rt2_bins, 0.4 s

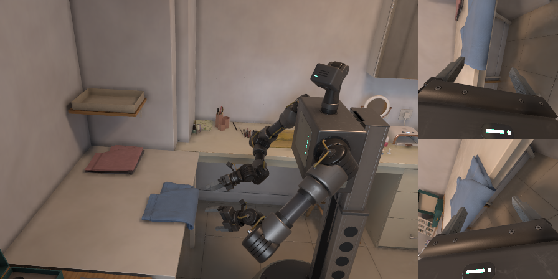R 514 -170 39, 89 8 -45, -25 -73 -63, 101. L 494 75 40, 81 -39 -43, -45 6 -89, 101. Base. Camera 485 1264 1062, 3 -89 -46, -100 -5 3

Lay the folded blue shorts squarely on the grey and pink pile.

0 129 135 125 167 113 96 21 134 130 125 126 107 129 21 128 128 128
